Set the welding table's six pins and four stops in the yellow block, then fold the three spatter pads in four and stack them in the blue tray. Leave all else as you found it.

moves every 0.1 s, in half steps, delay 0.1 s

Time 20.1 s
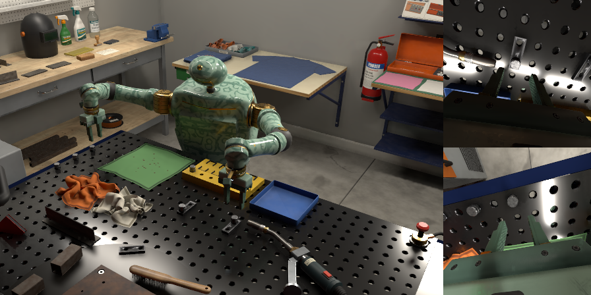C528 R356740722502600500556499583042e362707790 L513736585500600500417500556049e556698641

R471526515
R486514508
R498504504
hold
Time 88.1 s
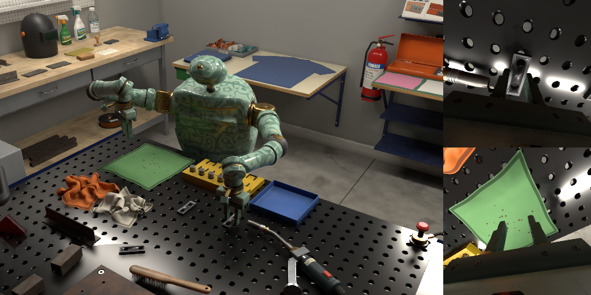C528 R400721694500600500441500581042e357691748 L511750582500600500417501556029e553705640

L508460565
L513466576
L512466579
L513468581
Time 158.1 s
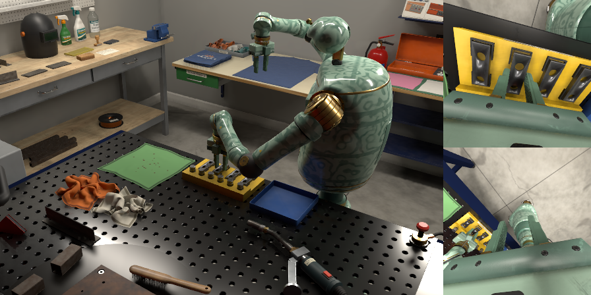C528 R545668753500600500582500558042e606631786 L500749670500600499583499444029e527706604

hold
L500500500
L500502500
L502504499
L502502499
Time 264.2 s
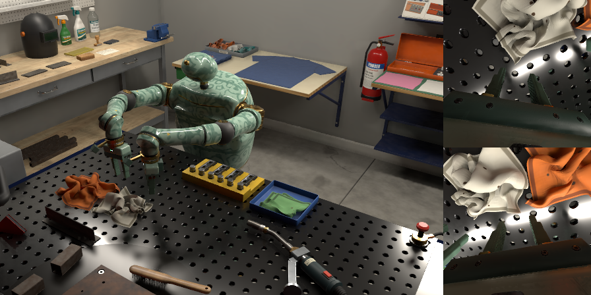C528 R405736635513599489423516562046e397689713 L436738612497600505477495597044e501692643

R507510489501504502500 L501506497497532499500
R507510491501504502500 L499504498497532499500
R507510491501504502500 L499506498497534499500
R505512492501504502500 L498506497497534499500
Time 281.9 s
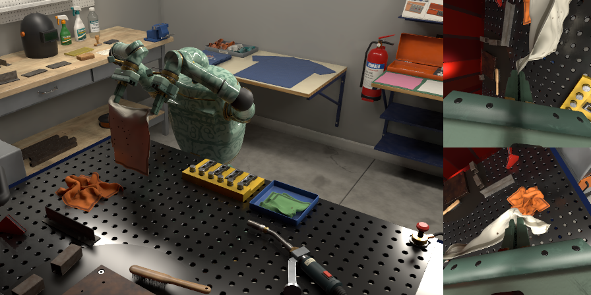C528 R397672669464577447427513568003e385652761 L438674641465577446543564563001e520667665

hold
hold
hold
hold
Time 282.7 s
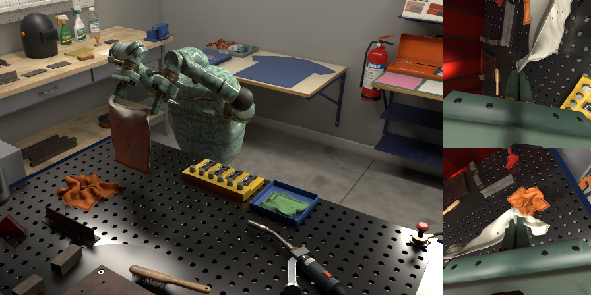C528 R397672669464577447427513568003e385652761 L438674641465577446543564563001e520667665

hold
hold
hold
hold
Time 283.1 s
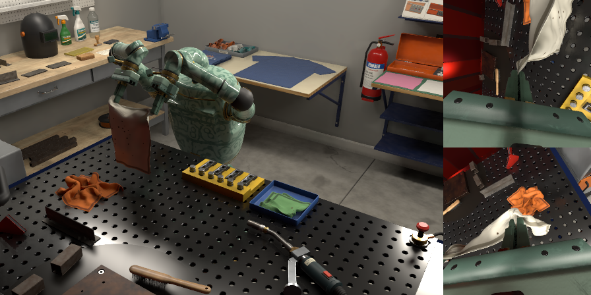C528 R397672669464577447427513568003e385652761 L438674641465577446543564563001e520667665

hold
hold
hold
hold
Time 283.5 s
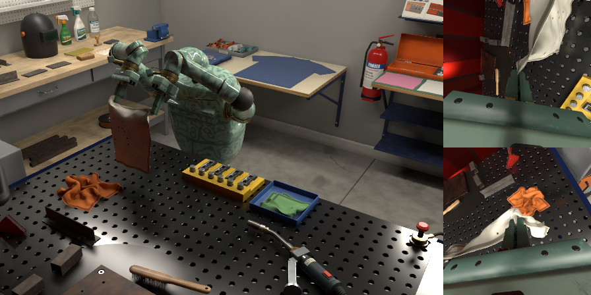C528 R397672669464577447427513568003e385652761 L438674641465577446543564563001e520667665

hold
hold
hold
hold
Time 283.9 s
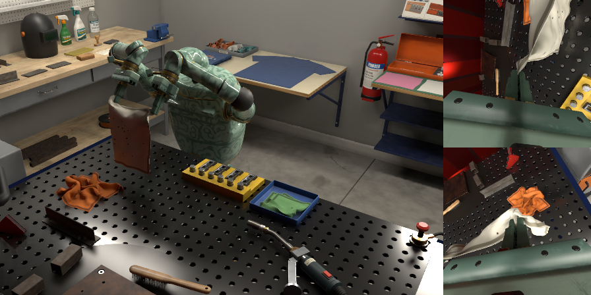C528 R397672669464577447427513568003e385652761 L438674641465577446543564563001e520667665

hold
hold
hold
hold
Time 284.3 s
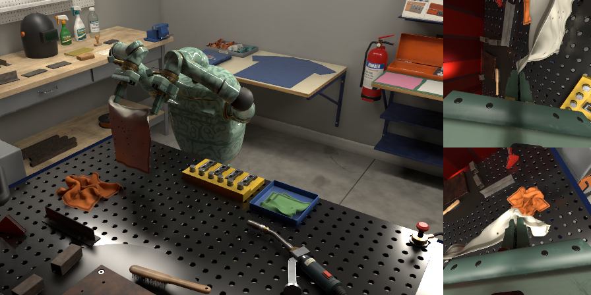C528 R397672669464577447427513568003e385652761 L438674641465577446543564563001e520667665

hold
R498502501500498500500 L498500501
R495506499502494499500 L496504498500500500500
R489512497503488498500 L492508495502500499500
R486516497505486497500 L491510493
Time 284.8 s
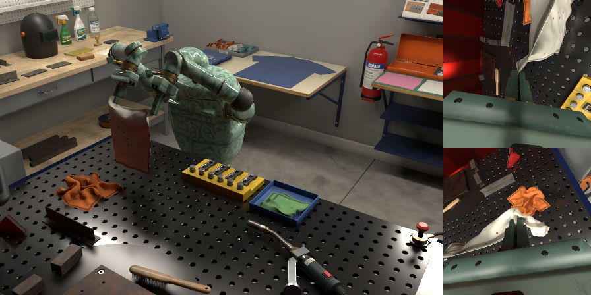C528 R396673669466577446425513565003e384652761 L437675641465577447543564564001e520667665

R485518498506484499500 L490510494502500499500
R484520496506482499500 L490512494502500499500
R484522496505480497500 L489514493503500498500
R484522496507482496500 L490514492
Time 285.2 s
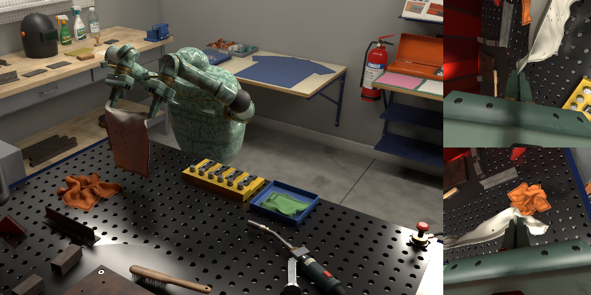C528 R392678668474580446418511556003e379656761 L435677639466578448544562565001e517669665

R484522496506482499500 L489514493502500499500
R484522496506480499500 L489512493502500499500
R485520498505482497500 L489512493503500498500
R485516498505486497500 L491510493
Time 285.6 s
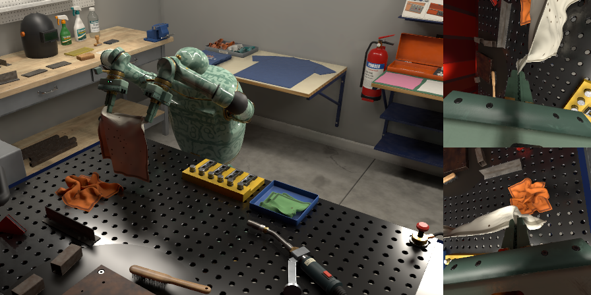C528 R388683667483583447411511544003e375660761 L432680637467580450545560566001e515670664

R490512499503488498500 L495508496
R495508499503492498500 L496504498500500500500
R498504501503496501500
R498500501
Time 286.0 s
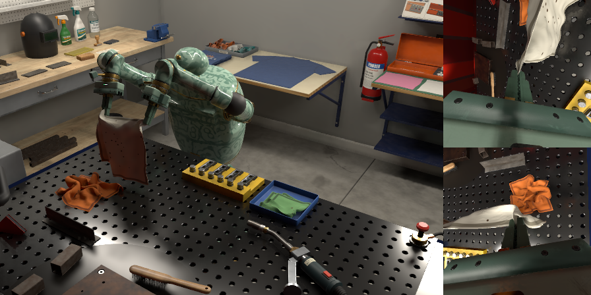C528 R386685666489585448408511538003e372663760 L431682636467581451545559567001e513671664

hold
R501498502
hold
hold
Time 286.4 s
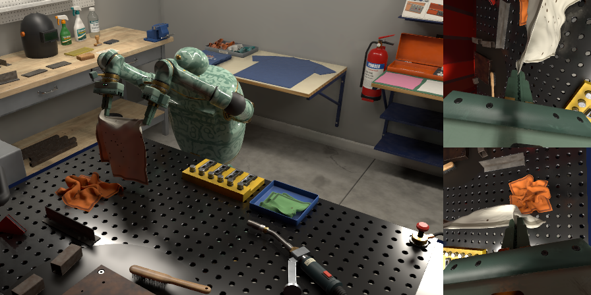C528 R386685666489585448408511538003e373663760 L431682636467581451545559567001e513671664

R499498503
hold
hold
hold
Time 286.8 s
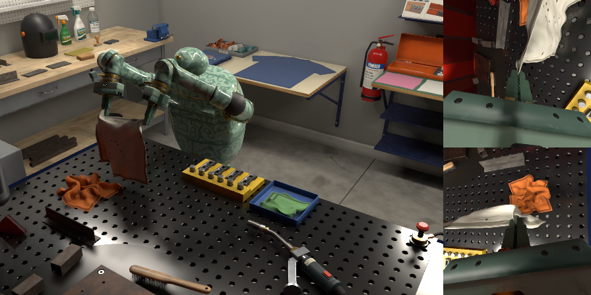C528 R386685666489585448408511538003e372663760 L431682636467581451545559567001e513671664

hold
hold
hold
hold
R503504505500498500500 L503504505502500499500
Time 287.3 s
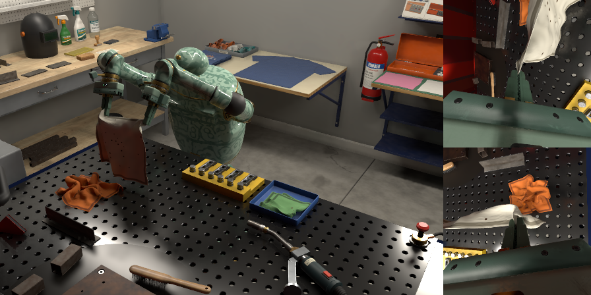C528 R386685666489585448408511538003e372663760 L431682636467581451545559567001e513671664

R506512510 L506512510
R508518514502498499500 L508520514503500498500
R510522517 L510524517505500497500
R511526519504496500500 L512530521505500497500
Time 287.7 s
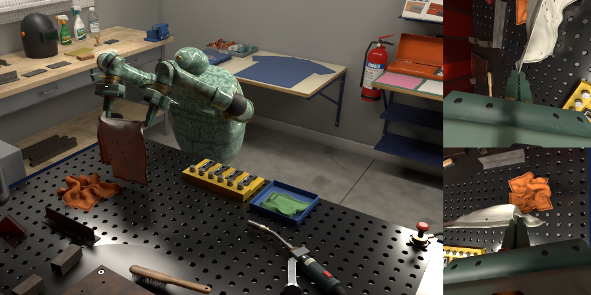C528 R387688668489585449408511537003e371664761 L432686638468582452546557568001e514672663

R512530521 L514532524505500497500
R514532524503496498500 L515534526507500496500
R514530524503496498500 L515532526507500496500
R514528524504496500500 L514530527505500497500
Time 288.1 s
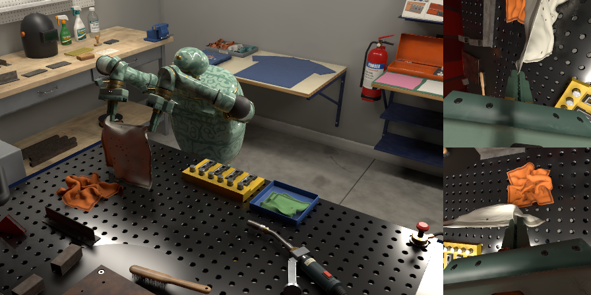C528 R390695673491586450407511535003e367666764 L435693643470585456547553570001e517674662

R516530523506496499500 L516530527505500497500
R517530525506496499500 L518532526507500496500
R517528525506498499500 L517532525507500496500
R515528526506498499500 L517530525505500497500
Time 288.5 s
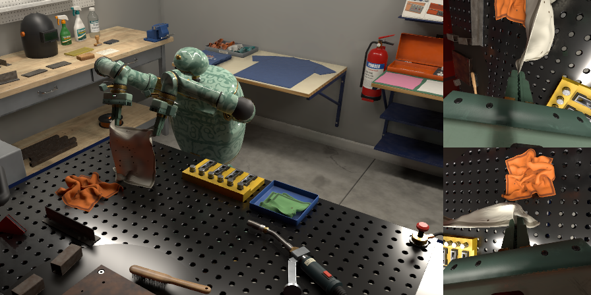C528 R393702677493588453406510533003e365668766 L438700649472587459548549572001e520675661

R515528526506496499500 L516530527504500495500
R515528526507496500500 L517530529504500495500
R515528526 L518530526507500496500
R517528525504496500500 L518530526507500496500
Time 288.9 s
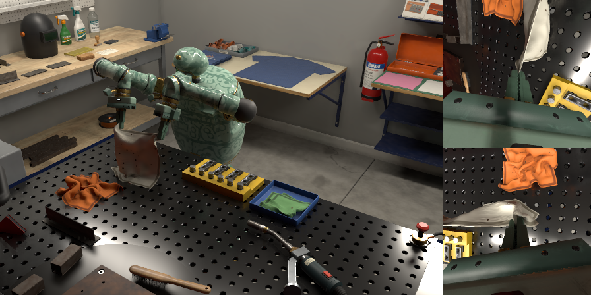C528 R396708683494590457406509532003e363670768 L442707654475589462549546574001e523676661

R517528525506496499500 L516532527505500497500
R515528526506496499500 L516532527505500497500
R517528525506498499500 L517530525507500496500
R517528525506498499500 L518530526509500495500
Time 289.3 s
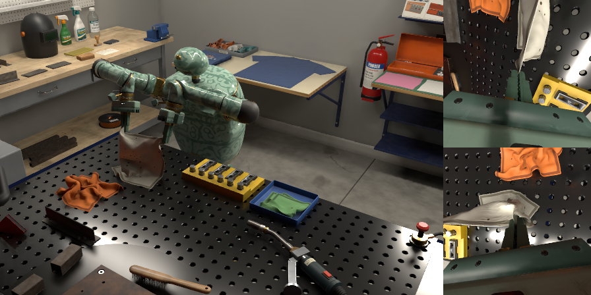C528 R399714688495592460405508530003e361671769 L445714660477591465550542576001e526678660

R515528526507496500500 L518530526508500493500
R515528526509496499500 L516532527508500493500
R517530525509496499500 L516532527509500495500
R517530525509496499500 L518532526510500494500
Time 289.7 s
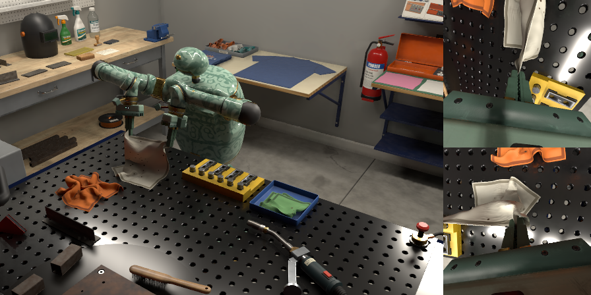C528 R403721693497594466404507528003e360673769 L448720665480594471552535578001e527679659

R517528525509498499500 L518530526510502494500
R515528526509498499500 L516530527509500495500
R517528525509496499500 L518530526509500495500
R517528525509496499500 L518530526508500493500
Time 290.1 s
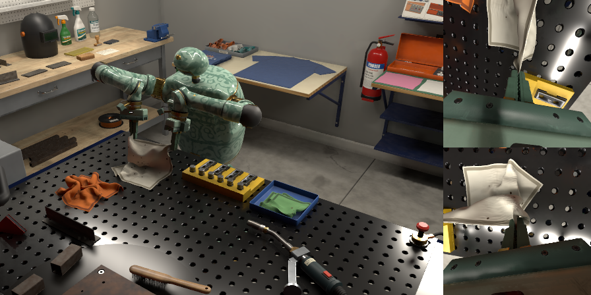C528 R406727698497596471404505527003e359675768 L452727671484596477553528580001e528681659

R517528525509496499500 L518532526508500493500
R515528526509498499500 L516532527509500495500
R515528526509498499500 L516530527510500494500
R517528525509496499500 L518530526510500494500
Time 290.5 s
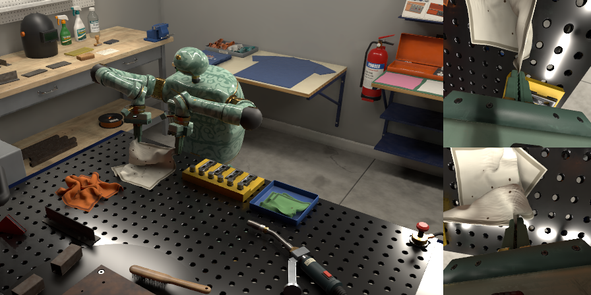C528 R409733703498597478403504525003e359677767 L456734676488598482554521581001e529683658

R517528525509496499500 L518532526509500495500
R517528525509496499500 L518532526509500495500
R516528527512496500500 L516530527508500493500
R516528527512496500500 L516530527508500493500
